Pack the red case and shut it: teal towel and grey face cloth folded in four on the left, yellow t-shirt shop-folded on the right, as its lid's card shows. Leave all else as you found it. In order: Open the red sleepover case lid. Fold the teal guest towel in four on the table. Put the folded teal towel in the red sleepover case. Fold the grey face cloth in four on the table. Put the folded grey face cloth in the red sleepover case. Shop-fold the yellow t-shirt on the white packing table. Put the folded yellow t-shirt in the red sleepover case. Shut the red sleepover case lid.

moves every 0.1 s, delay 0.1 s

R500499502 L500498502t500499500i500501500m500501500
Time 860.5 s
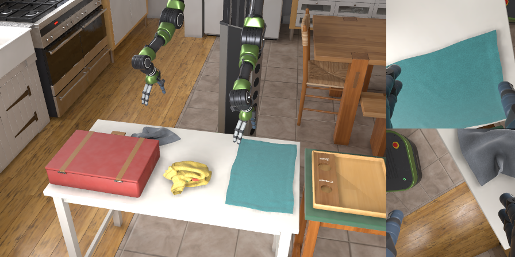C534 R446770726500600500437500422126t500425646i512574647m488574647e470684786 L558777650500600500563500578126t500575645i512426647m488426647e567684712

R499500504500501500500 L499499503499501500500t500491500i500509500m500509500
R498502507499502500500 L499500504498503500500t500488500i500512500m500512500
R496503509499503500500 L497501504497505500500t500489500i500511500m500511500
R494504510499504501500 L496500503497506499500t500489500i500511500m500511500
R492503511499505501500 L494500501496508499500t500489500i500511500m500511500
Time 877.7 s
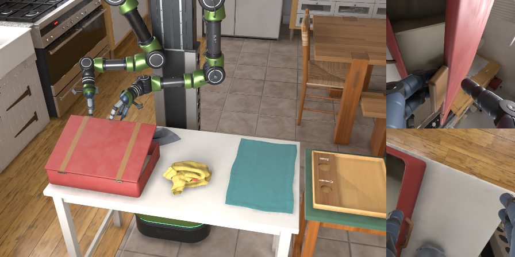C534 R367774696496599483477516596126t500425646i512574647m488574647e450716734 L404757655445562444485427433028t500523645i512478647m488478646e523725706

L499487494
L499490496
Lm500504499
L500496499500499500500m500504499
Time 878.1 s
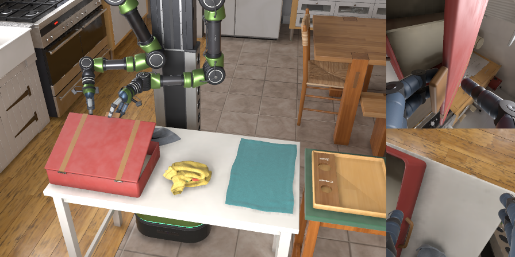C534 R367774696496599483477516596126t500425646i512574647m488574647e450716734 L404753653445563445485428433028t500523645i512478647m488478647e523725707

hold
hold
hold
hold
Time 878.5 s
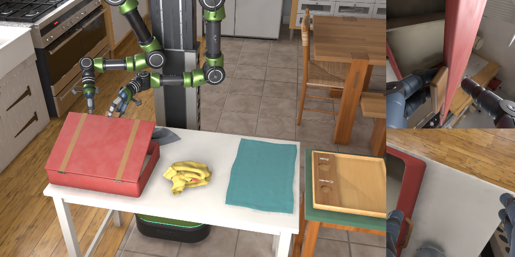C534 R367774696496599483477516596126t500425646i512574647m488574647e450716734 L404752653445563445486428432027t500523645i512478647m488478647e522725706

L500496498501500500500
L500492496502500500500
L499485492504500499500
L498480489505500499500m500503499
L497473484507500499500
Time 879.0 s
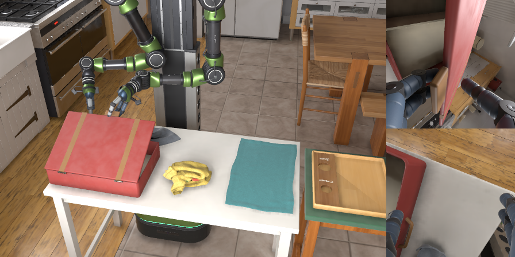C534 R367774696496599483477516596126t500425646i512574647m488574647e450716734 L404750652445564446485429431027t500523645i512478647m488478647e522725707

L497469481508500498500
L496465477509500498500
L496465475510500498500
L495465473510500498500
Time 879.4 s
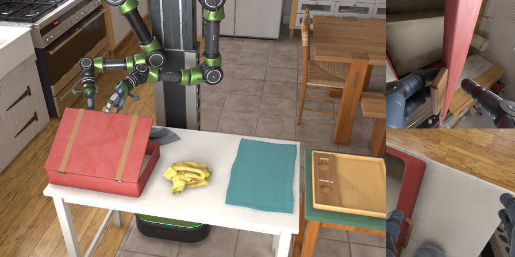C534 R367774696496599483477516596126t500425646i512574647m488574647e450716734 L403742647446569451484435426027t500523645i512478647m488478647e519725706

L494466472511500498500
L494467471511500498500
L494468470511500498500
L494469468510500498500m500502499
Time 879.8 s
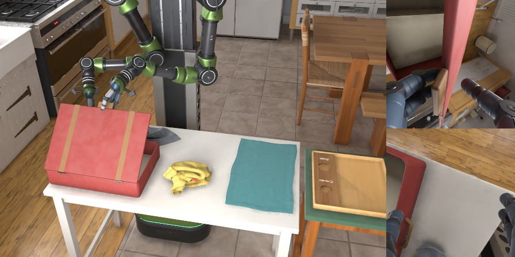C534 R367774696496599483477516596126t500425646i512574647m488574647e450716734 L401732638448575459483444419027t500523645i512478647m488479646e511725703

L494471467510500498500
L494473466510500498500
L494474465511500498500
L493475464511500497500
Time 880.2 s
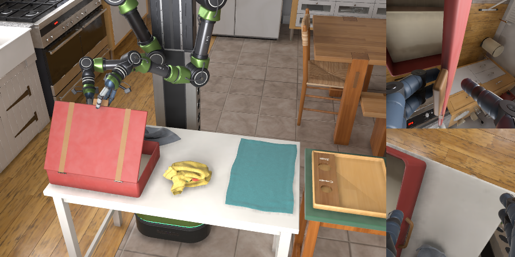C534 R367774696496599483477516596126t500425646i512574647m488574647e450716734 L399724629450580468482454413028t500523645i512478647m488478646e500723697

L493477463511500497500m500502500
L493478462511500497500
L493480461512500498500
L493482460512500498500
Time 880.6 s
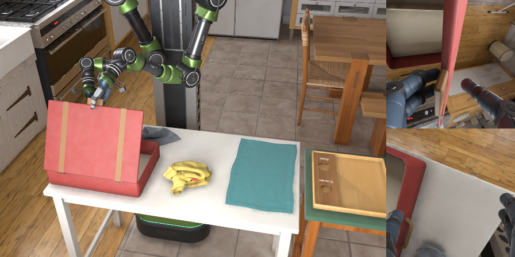C534 R367774696496599483477516596126t500425646i512574647m488574647e450716734 L396717618452585478481465408028t500523645i512478647m488478646e489719687

L493484459512500498500
L493486459512500497500
L493487459512500497500
L492489459512500497500
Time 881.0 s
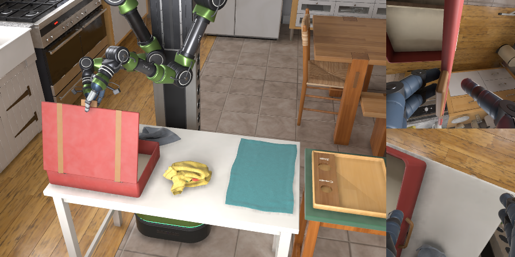C534 R367774696496599483477515596126t500425646i512574647m488574647e450716734 L394712605454588489480478405028t500523645i512478647m488478646e480712675

L492490458512500498500
L492493458512500498500m500501500
L493495458512500498500
L493497458512500498500
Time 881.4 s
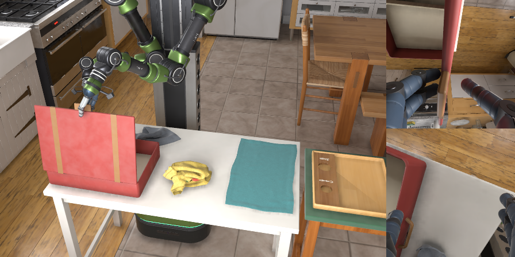C534 R367774696496599483477516596126t500425646i512574647m488574647e450716734 L391710593457590501479491403027t500523645i512478647m488479646e473702663

L493498459512500498500
L494499463511500498500
L495500467509499498500
L496500475507499498500m500501500
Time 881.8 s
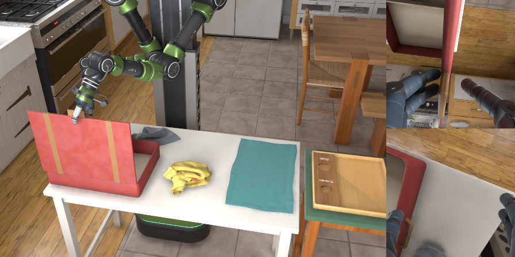C534 R367774696496599483477516596126t500425646i512574647m488574647e450716734 L388710580459590513479505402027t500523645i512478647m488479647e468689651

R501499501 L497500481505499499500m500499500
L499499489
hold
hold
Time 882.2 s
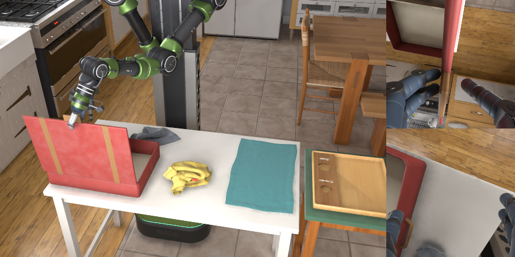C534 R367774696496599483477515596126t500425646i512574647m488574647e450716734 L387710573461590519480512403028t500523645i512478647m488478647e466679644

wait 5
L502498502
hold
hold
hold
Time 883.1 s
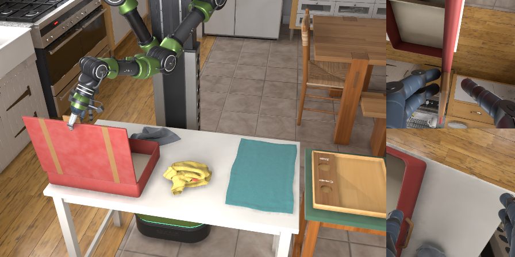C534 R367774696496599483477515596126t500425646i512574647m488574647e450716734 L387710573461590519480512403028t500523645i512478647m488478647e466679644

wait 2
L501499499
L501500497
L500500495499501500500
L500500494498501500500
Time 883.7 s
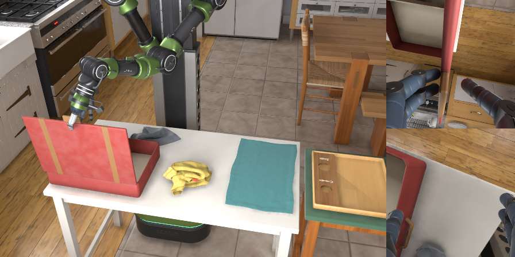C534 R367774696496599483477515596126t500425646i512574647m488574647e450716734 L387710572461590519480512403028t500523645i512478647m488478647e466679644

L500500494
L500500493
L500500493498500501500
L500500493
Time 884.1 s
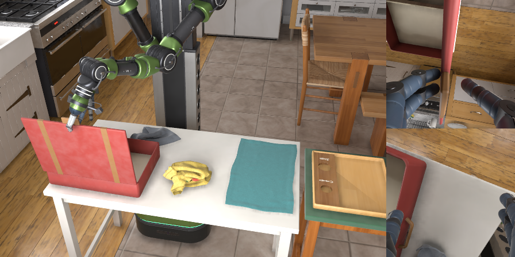C534 R367774696496599483477515596126t500425646i512574647m488574647e450716734 L386710570461590518479510403028t500523645i512478647m488478647e466678643

L499500493
L499499493
L499500493499500500500
L500500493
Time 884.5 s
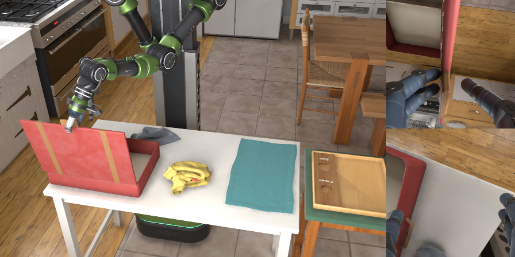C534 R367774696496599483477515596126t500425646i512574647m488574647e450716734 L386710568460590517479509403028t500523645i512478647m488478647e465676642

L500501494
L500500494499500500500
L500500494
L500500494
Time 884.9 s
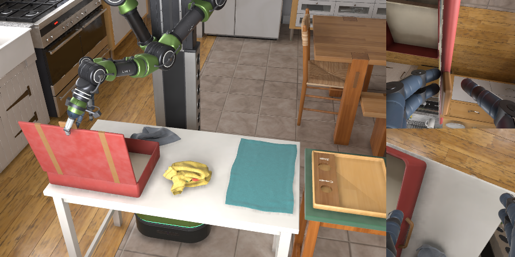C534 R367774696496599483477515596126t500425646i512574647m488574647e450716734 L385711565461590516479508403028t500523645i512478647m488478647e465673640

L500501494499500500500
L500500495
hold
L502499502
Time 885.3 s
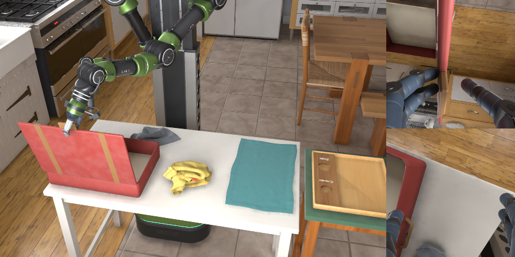C534 R367774696496599483477516596126t500425646i512574647m488574647e450716734 L385711564461591516479508403030t500523645i512475647m488477647e464671639

Li500504499m500502500
Li500505499
hold
Li500505498m500502499
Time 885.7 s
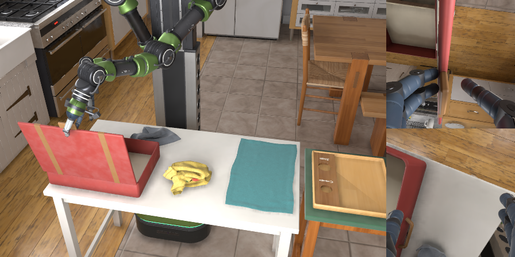C534 R367774696496599483477515596126t500425646i512574647m488574647e450716734 L385711564461591516479508403029t500523645i512476647m488477647e465671640

hold
L501498502t500507500i500497499m500494499
L502495505t500515500i500487500m500483500
L503489508t500522500i500475499m500475500
L504481511498500501500t500526500i500471500m500473500
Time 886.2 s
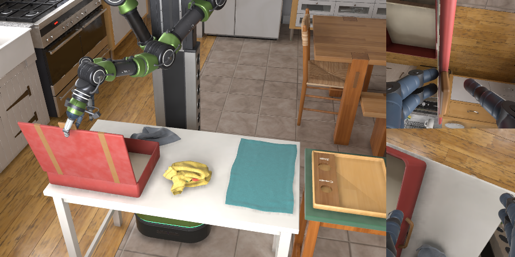C534 R367774696496599483477515596126t500425646i512574647m488574647e450716734 L385711564461591516479507403040t500530645i512473646m488472646e465672640

L505473513496499502500t500527500i500472500m500474500
L506466515491499503500t500527500i500478501m500474500
L508465519487499503500i500484501m500479500
L512473528484500502500t500512499i500488499
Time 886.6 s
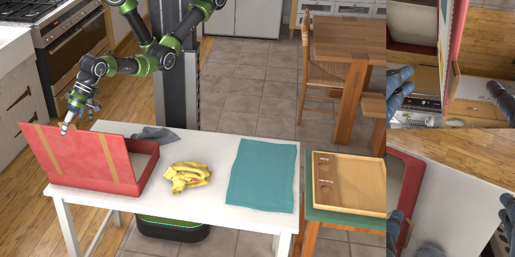C534 R367774696496599483477515596126t500425646i512574647m488574647e450716734 L386704567459590512479503402107t500563646i512439647m488438647e466677642

L517484537482500501500i500493499
L521492544482500500500t500503500
L524496548482499500500i500498500
L526499549482499499500
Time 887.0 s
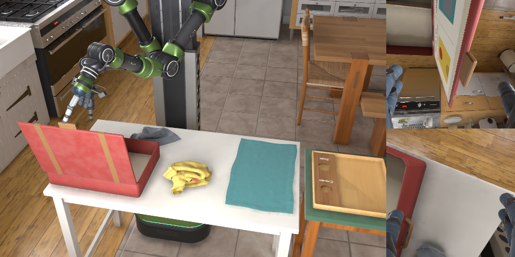C534 R367774696496599483477515596126t500425646i512574647m488574647e450716734 L390698576457590495480486403126t500575645i512427646m488426647e469691652

L527502548481498499500
L528505547481498498500
L528508546481498498500
L529511545481498498500
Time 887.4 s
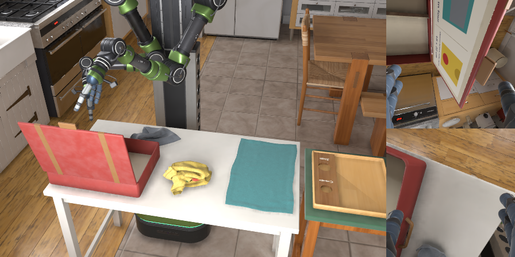C534 R367774696496599483477515596126t500425646i512574647m488574647e450716734 L398698590458588477481467407126t500575646i512426647m488426647e475705667

L529515544482497498500
L529519543482497498500
L529522541483497498500
L529524539483497498500
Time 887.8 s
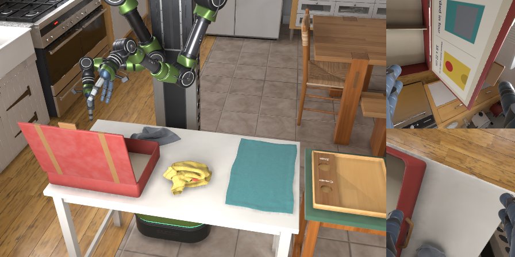C534 R367774696496599483477515596126t500425646i512574647m488574647e450716734 L406702603461582459483450415126t500575646i512426647m488426647e486716682

L529526537484496498500
L529528535484496498500
L529531533485496498500
L529532532485496498500
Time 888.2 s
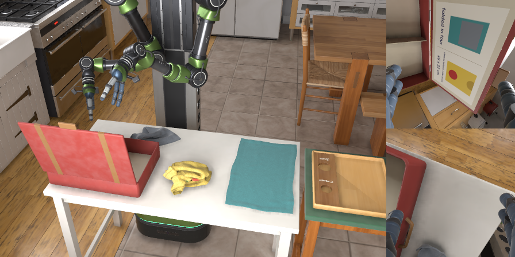C534 R367774696496599483477515596126t500425646i512574647m488574647e450716734 L415709613464575444485436424126t500575646i512426647m488426647e501723696

L528534530486496498500
L528535528486496498500
L526535526487496498500
L524532522488496498500
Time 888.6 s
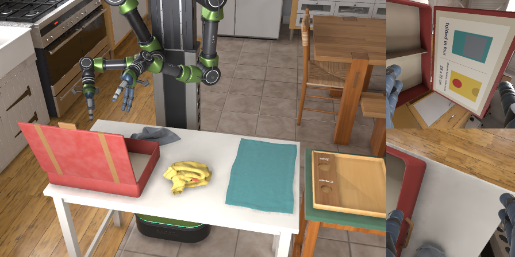C534 R367774696496599483477515596126t500425646i512574647m488574647e450716734 L423719622469566432487426434126t500575646i512426647m488426647e517725705

L520527518490496498500
L515522514493497499500
L511516510495497499500
hold
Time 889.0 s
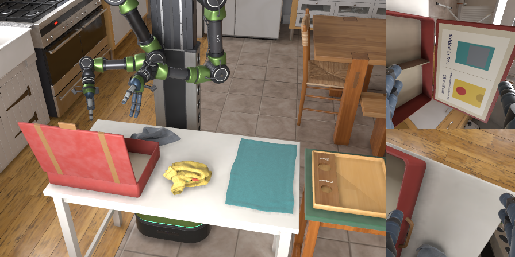C534 R367774696496599483477515596126t500425646i512574647m488574647e450716734 L430728628473558424488419442126t500575646i512426647m488426647e527724709

hold
hold
hold
hold
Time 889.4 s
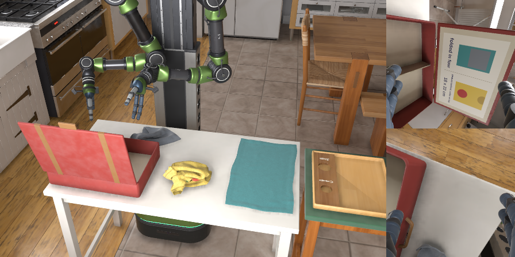C534 R367774696496599483477515596126t500425646i512574647m488574647e450716734 L432730629474557422488418444126t500575646i512426647m488426647e529724710

hold
hold
L500500500
L499501500
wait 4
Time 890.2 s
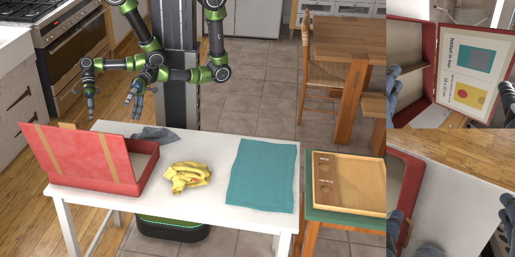C534 R367774696496599483477515596126t500425646i512574647m488574647e450716734 L431731629474557422488418444126t500575646i512426647m488426647e529724710

B500504500
B499512500
B497524500
L505499500 B495535500
B494545501
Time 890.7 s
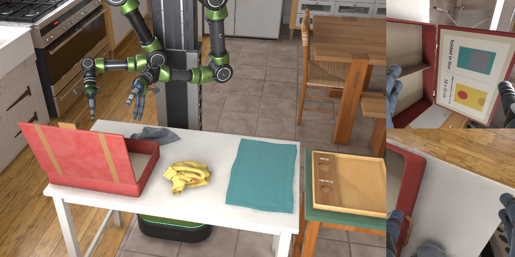C534 R370775695497599483477516596126t500425646i512574647m488574647e455716734 L434731629475557422488418444126t500575646i512426647m488426647e533724709

B494553501
B493560501
B492565500
B492568500
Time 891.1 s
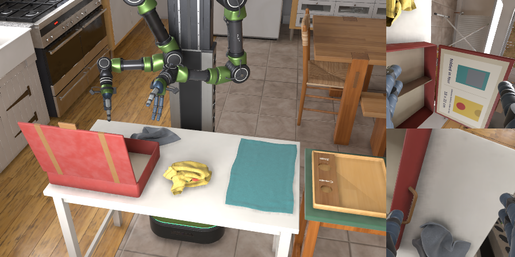C534 R393774693496599483476516596126t500425646i512574647m488574647e476715732 L457731627475557422489418444126t500575646i512426647m488426647e554724708

B492569500
B492569501
B491568501
B492564501
